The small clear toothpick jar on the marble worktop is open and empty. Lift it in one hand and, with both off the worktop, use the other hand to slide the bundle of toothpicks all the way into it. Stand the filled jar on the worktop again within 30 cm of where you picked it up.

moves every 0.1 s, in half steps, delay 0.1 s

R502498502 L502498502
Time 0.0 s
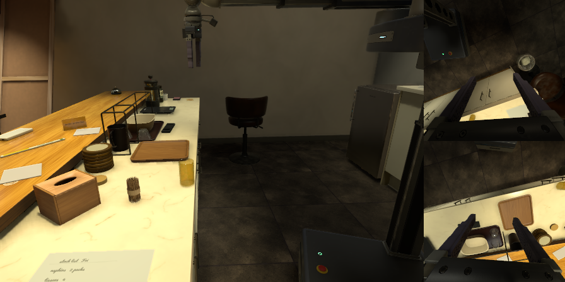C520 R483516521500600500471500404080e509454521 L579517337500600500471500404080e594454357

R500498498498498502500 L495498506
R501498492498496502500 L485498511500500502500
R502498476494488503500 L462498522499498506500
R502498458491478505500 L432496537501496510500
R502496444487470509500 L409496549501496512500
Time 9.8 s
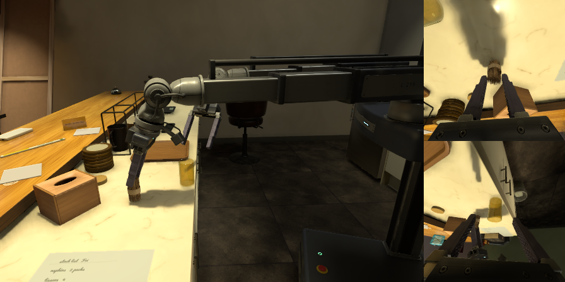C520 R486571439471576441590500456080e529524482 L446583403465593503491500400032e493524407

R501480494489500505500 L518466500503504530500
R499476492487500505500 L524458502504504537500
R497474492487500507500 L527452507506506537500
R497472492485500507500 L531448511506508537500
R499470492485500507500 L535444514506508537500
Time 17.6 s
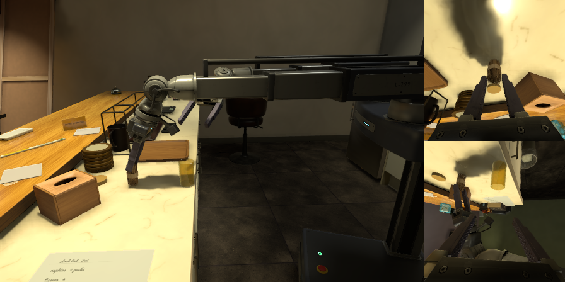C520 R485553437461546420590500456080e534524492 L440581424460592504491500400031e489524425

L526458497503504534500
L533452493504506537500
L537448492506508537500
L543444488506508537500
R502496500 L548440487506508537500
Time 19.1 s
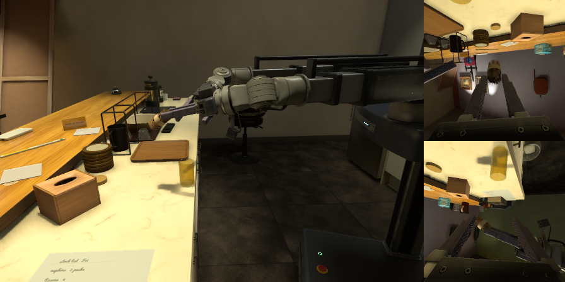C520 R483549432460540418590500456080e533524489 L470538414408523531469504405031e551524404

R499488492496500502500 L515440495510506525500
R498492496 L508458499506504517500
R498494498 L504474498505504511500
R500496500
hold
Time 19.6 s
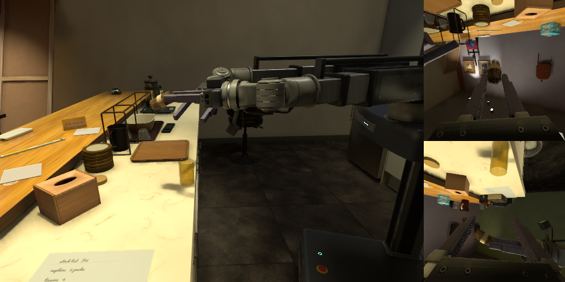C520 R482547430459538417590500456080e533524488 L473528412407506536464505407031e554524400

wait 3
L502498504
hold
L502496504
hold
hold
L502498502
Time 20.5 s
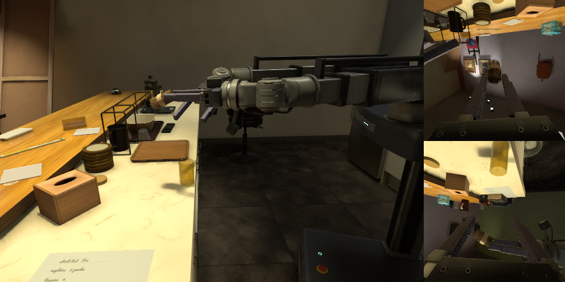C520 R483547430459538417590500456080e533524488 L473527413407505536464505407031e554524400

hold
R502506502e502508500 L502506502e500508502
R502520502e502522500 L502520502e500522502
R502538502e500538498 L500538502e500538502
R500550500e500548498 L500552502e500548500
R500558500e500550496 L500558502e500550500
R502558502e500548496 L502558502e500548500
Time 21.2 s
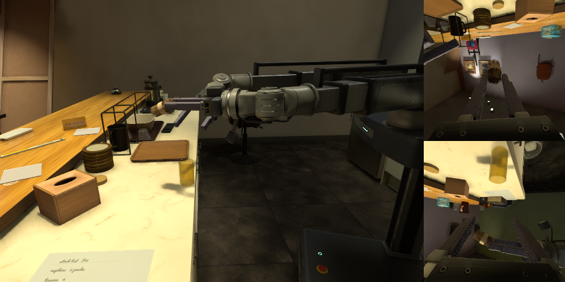C520 R483554430459538417590500456080e533530488 L473534413407506536464505407031e554530400

R502554502498500502500e500548498 L502554500e502548500
R502550502e502548500 L502550500e502548500
R500550502e500548500 L502550500e500548500
R502550502e500548500 L502550502e500548502
R502542502e502548502 L502542502e502548502
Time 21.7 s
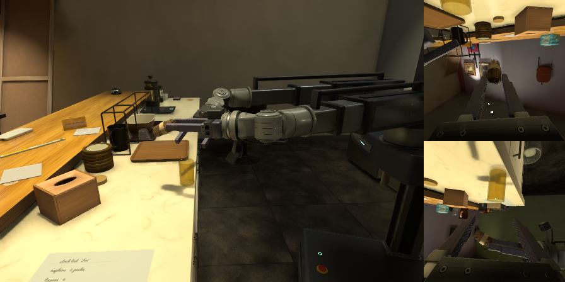C520 R483567430460539417590500456080e533543487 L473547413407507536464505407031e554543400

R502528502e502538502 L502528502e500538502
hold
hold
hold
hold
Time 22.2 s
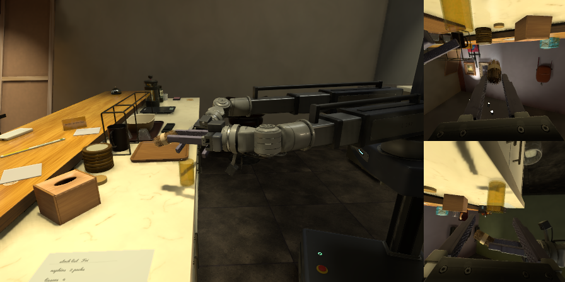C520 R483574430459537417590500456080e533550488 L473554413407505536464505407031e554550400

R500498500
R500498500500500500486
R500504498502500498500
R499512494506500497500
R493526485513500493500
R488538479519500492500
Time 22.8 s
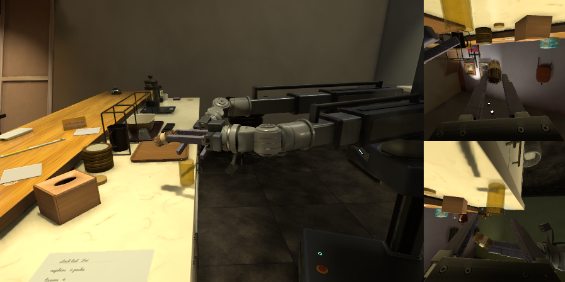C520 R482575429460540418590500456066e532550487 L473554413407505536464505407031e554550400

R486544477521500490500
R488546475523500488500 L500498502
R490540477521500490500
R492532481517500492476
R495522487513500493500
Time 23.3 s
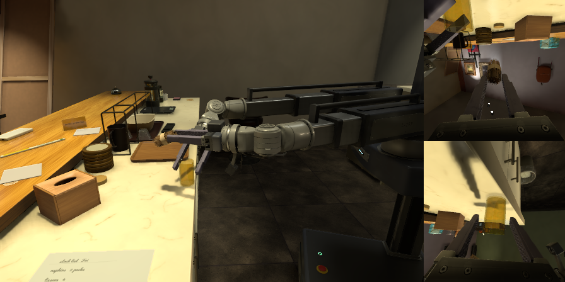C520 R479586423464557426590500456066e526550477 L473554413407506536464505407031e554550400

R497512494
hold
hold
R502498502
hold
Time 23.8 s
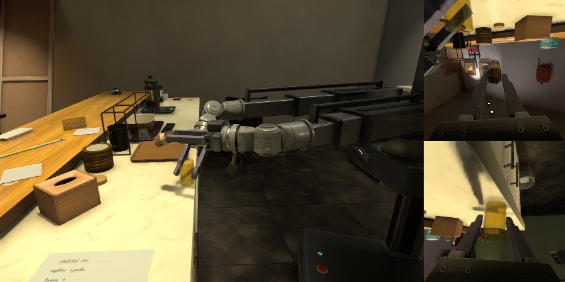C520 R478589422465561429590500456045e524550473 L473554413407506536464505407031e554550400

hold
R502492502498500504497
R502482504493500507500
R494472503492498517500
R481464504493496527500
R463462504498496536500 L502498500
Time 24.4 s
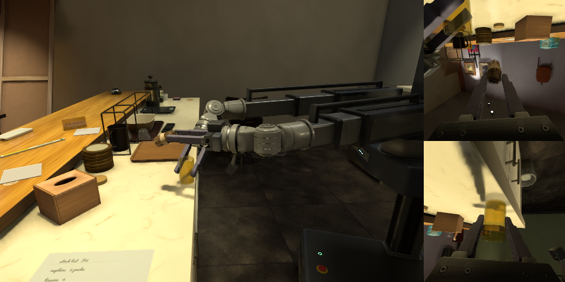C520 R478586422463557427590503457044e526550475 L473554413407506536464505407031e554550400

R445464505502496538500
R427468503506498539500
R417470502508498537500
R413472501511500535500
R413474501512500535500
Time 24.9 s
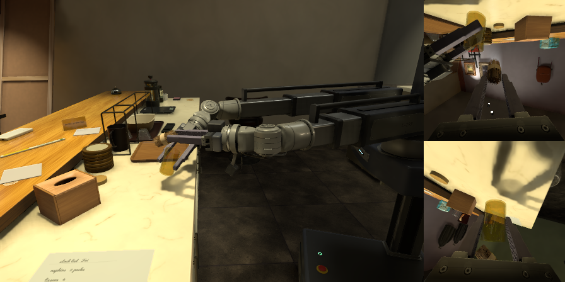C520 R464578422449545427586532460044e520550475 L473554413407506536464505407031e554550400

R422478500515500534500 L500496500
R434480499517500534500
R452482499519502532500
R472484497521502532500 L502498502
R490488497523502530500 L498502504498500498500
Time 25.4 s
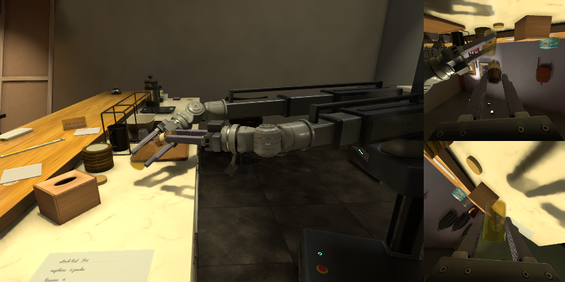C520 R445574422437538432573560467044e509550471 L473554413407505536464505407031e554550400

R500490498525504529500 L493506505498500496500
R504492498527504527500 L489510507496500496500
R504494496528502525500 L487512507497500494500
R504496496524502521500 L485514509497500494500
R504496498520502516500 L487512507499500494500
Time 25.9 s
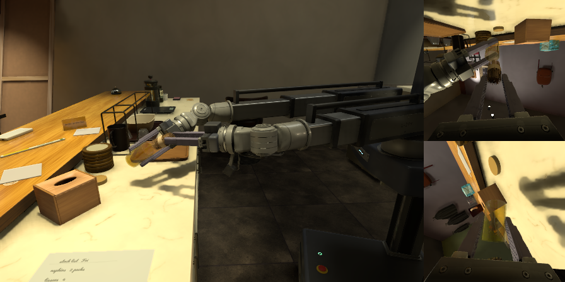C520 R444573421427536442555582481044e514550465 L471556414407509536464505407031e552550400

R504496498513502511500 L489508507498500496500
R502498500508502505500 L493506505498500496500
hold
hold
hold
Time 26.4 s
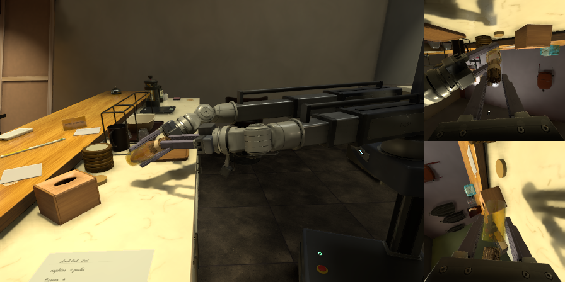C520 R444573420423536447548587490044e516550462 L468559415408513536464505407031e549550401

L500498502
L498498504
R502496502498500500500 L491500505498500500500
R502496502496500498500 L487504509496502498500
R502496502494502497500 L481506510496502498500
R500496502494502497500 L477508512494504497500
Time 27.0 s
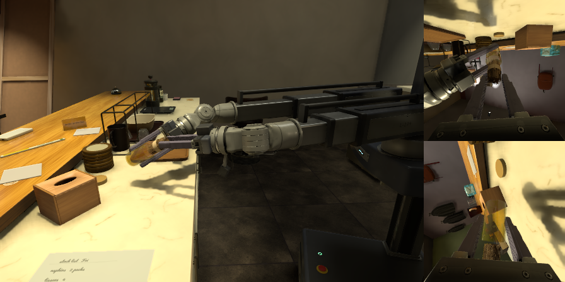C520 R445573420423536447548587489044e516550462 L466559415408514536464504407031e548550401

R502496502494502497500 L473510513494502495500
R502498502494504495500 L473512513494502495500
R502498502494504495500 L473512513492502495500
R502496500492502495500 L475510512492504495500
R500496502492502495500 L477510512492504495500
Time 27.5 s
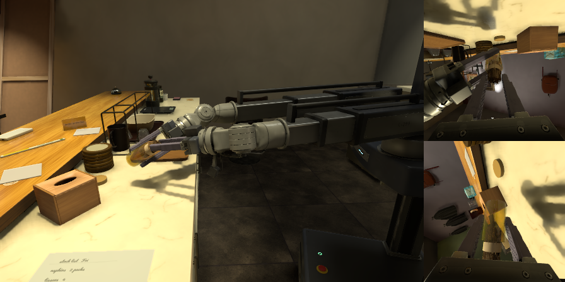C520 R445573420423536447551584484044e517550462 L460562418409519537462501407031e540550403

R500496502494502495500 L481510512494504495500
R502498502496502498500 L487506509
L493502505498500498514
L498500502498500500500
hold
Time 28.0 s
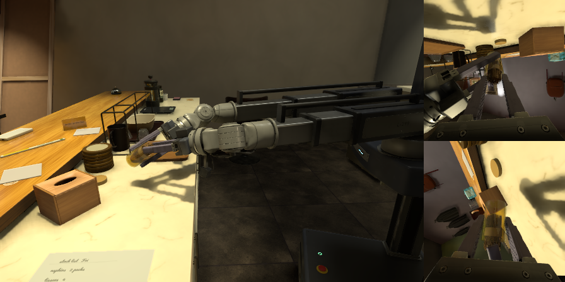C520 R444573420424536447553582479044e516550462 L455565420411524539460499408031e535550403

hold
L502496502
hold
hold
hold
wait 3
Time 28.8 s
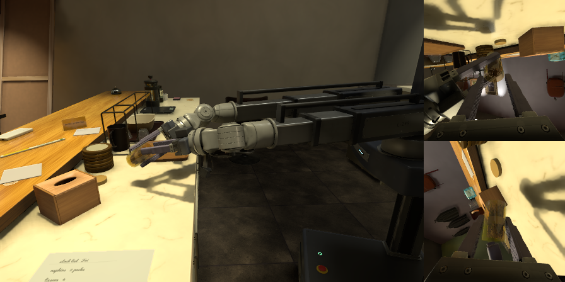C520 R444573420424536447553582479044e516550462 L455565420411524539460498408045e535550403

hold
L510494497500500502500
R502496502498500500500 L521490494502500504500
R502496502496500498500 L540480486503500506500
R502496502494500495500 L554474479505500511535
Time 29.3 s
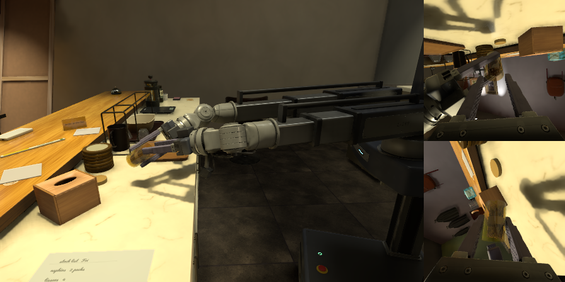C520 R444573420424536446553582479044e516550462 L456565419411523539460498408045e536550403

R506496503487498491500 L563470476505500513500
R512496503481498486500 L563470476505500513500
R519498506476496481500 L557472478505500511500
R528498505472496477500 L548476483503500508500
R538498506470494475500 L531482489501500506500
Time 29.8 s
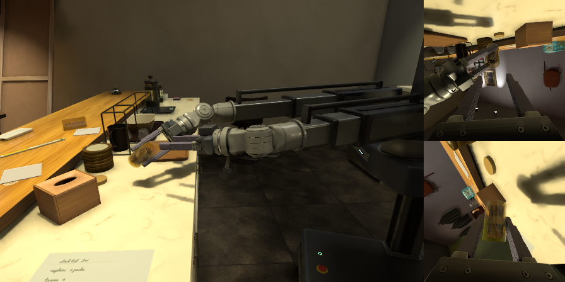C520 R446573421428536441561574470044e516550466 L470559413409513539460498408055e551550398

R544496506472494475500 L517488496502500504500
R548498507475496473500 L506494499
R550500505475496471500
R548506503479496470500 L502498502
R546510503481496468500
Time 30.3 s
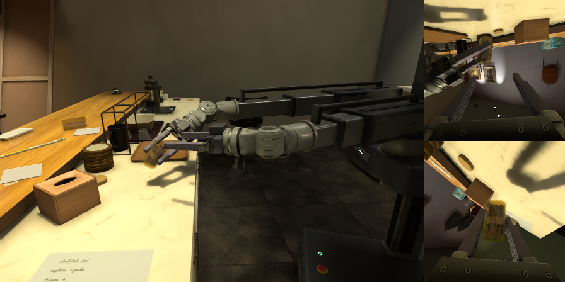C520 R457573422438536430576549458044e520550473 L475557412409510539460498408080e555550397

R542516502485496466500
R538522504489496465500
R528528503494498463500
R520534500498500462500
R510538499504500464500
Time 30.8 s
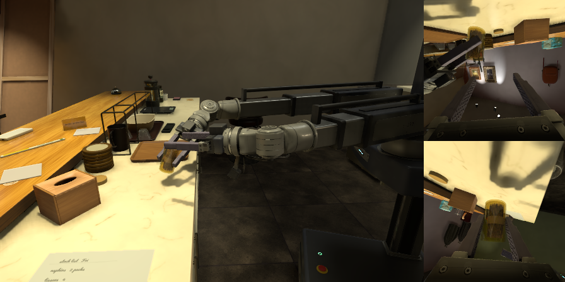C520 R466578422452544424588520456044e521550476 L475557412409510539460498408080e555550397

R504540498507500469500
R498536498511500475500
R498530498512500483500
R498520498509500491500
R500510500507500495513
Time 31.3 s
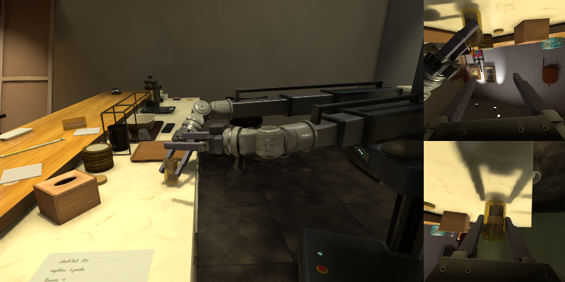C520 R467587421464559427590501456044e514550474 L475557412409510539460498408080e555550397

hold
R502500502
hold
hold
hold
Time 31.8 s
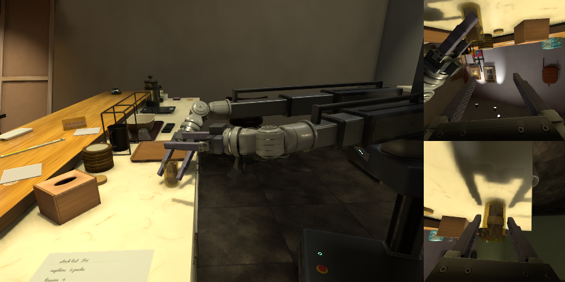C520 R467589421466562429590500456057e513550473 L475557412409510539460498408080e555550397

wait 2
R503492508498500502523
R508488517496500504500
R516478536491500505500
R525470549487500507500
R528466557483500508500
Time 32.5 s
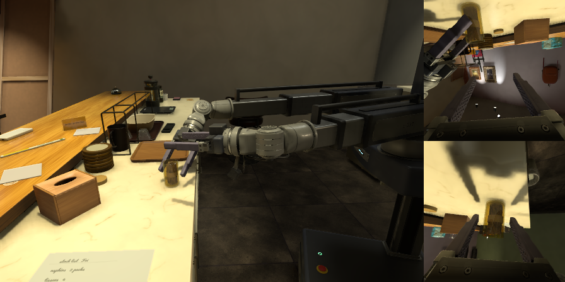C520 R469586426464558427590500456071e515550476 L475557412409510539460498408080e555550397

R530464557483500508500
R527468551485500507500
R522472542487500505500
R513480527492500503500
R507488515
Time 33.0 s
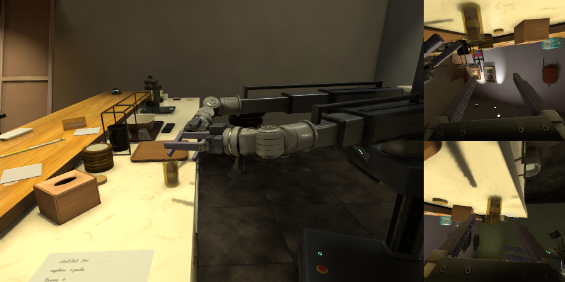C520 R475579438461546420590500456080e524550491 L475556412409510539460498408080e555550397

R503494506498500502500
hold
hold
hold
hold
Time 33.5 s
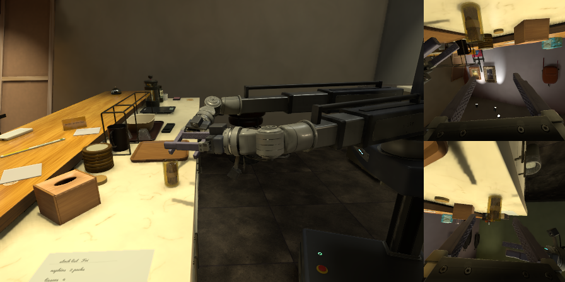C520 R476578439461545420590500456080e525550493 L475557412409510539460498408080e555550397

hold
R500498500500500500500
hold
hold
hold
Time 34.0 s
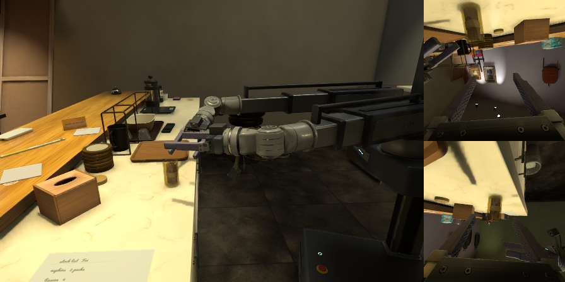C520 R475578439461545420590500456080e525550493 L475557412409510539460498408080e555550397

hold
hold
R502498502
done
